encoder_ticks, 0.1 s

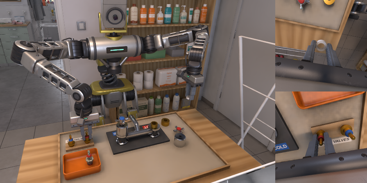R joints 107 45 -125 101 -82 65 -129, 448 -231 891, 0 0 -100, -1 -100 0, 16. L joints 121 56 -123 105 -75 80 131, 432 278 995, 0 0 -100, -100 4 0, 28. Torso joints 413. Base. Camera 1138 -274 1437, -84 33 -44, 35 94 2
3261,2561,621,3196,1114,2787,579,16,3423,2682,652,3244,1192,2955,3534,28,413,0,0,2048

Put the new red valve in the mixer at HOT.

3268,2563,625,3200,1119,2796,578,0,3423,2682,652,3245,1192,2955,3534,0,413,0,0,2048
